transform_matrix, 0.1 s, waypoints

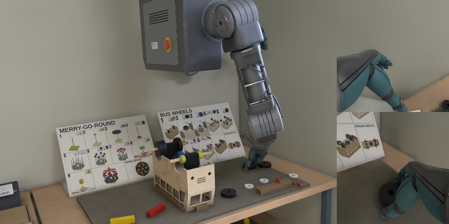R 385 112 26, -21 37 -91, 87 49 0, 49, tips 15 3 125, 15 90 126, 7 43 74, -10 40 66. L 495 190 552, 0 0 -100, -100 0 0, 96, tips 15 12 123, 21 -106 124, 4 -106 125, -13 -107 122. Base. Camera -603 -1075 589, 43 88 -19, 89 -45 -6
right matrix: -0.449 0.869 -0.208 0.385 0.788 0.495 0.366 0.112 0.421 0.000 -0.907 0.026; gripper: 0.049; thumb: 0.015 0.003 0.125; index: 0.015 0.090 0.126; middle: 0.007 0.043 0.074; ring: -0.010 0.040 0.066
left matrix: 0.001 -1.000 0.000 0.495 -1.000 -0.001 0.000 0.190 0.000 0.000 -1.000 0.552; gripper: 0.096; thumb: 0.015 0.012 0.123; index: 0.021 -0.106 0.124; middle: 0.004 -0.106 0.125; ring: -0.013 -0.107 0.122
base: 0.000 0.000 0.000

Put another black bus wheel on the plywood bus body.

right matrix: -0.458 0.865 -0.204 0.384 0.787 0.501 0.360 0.112 0.414 0.004 -0.910 0.025; thumb: 0.015 0.002 0.125
left matrix: 0.001 -1.000 -0.001 0.495 -1.000 -0.001 0.000 0.190 0.000 0.001 -1.000 0.551
